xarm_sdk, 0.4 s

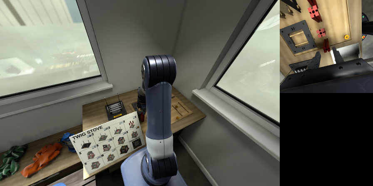R 424 -103 164, 0 0 -100, -100 0 0, 42. Base. Camera 16 118 813, 66 -31 -69, -43 -90 0
arm.set_servo_cartesian([423.9, -103.4, 163.6, -180.0, -0.2, -90.1])
arm.set_gripper_position(324)
base.move(0.0, 0.0, 0.0)

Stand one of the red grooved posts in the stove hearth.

arm.set_servo_cartesian([423.6, -103.5, 130.8, -180.0, -0.2, -89.1])
